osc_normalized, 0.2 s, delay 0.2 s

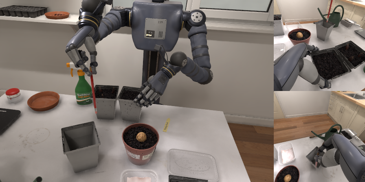R 777 -158 329, 31 42 -85, 80 -60 0, 0, tips 15 38 124, 16 55 125, 6 45 63, -10 43 56, -22 42 51. L 573 -27 133, -6 -67 -74, -100 9 0, 96, tips 16 12 122, 22 -107 124, 4 -108 124, -13 -102 121, -28 -101 104. Camera 1265 40 584, -84 -10 -53, -14 99 3

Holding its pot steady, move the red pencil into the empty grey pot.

[0.113, -0.056, -0.038, 0.001, 0.001, -0.087, 1.00, 0.000, 0.000, 0.000, 0.000, 0.000, 0.000, 0.000, 0.000, 0.000, 0.000, 0.000, 0.000, 0.000, 0.000, 0.000, 0.001, 0.000, -0.002, 0.000, 0.000, 0.000, -0.85, 0.000, 0.000, 0.000, 0.000, 0.000, 0.000, 0.000, 0.000, 0.000, 0.000, 0.000, 0.000, 0.000, 0.000, 0.000]
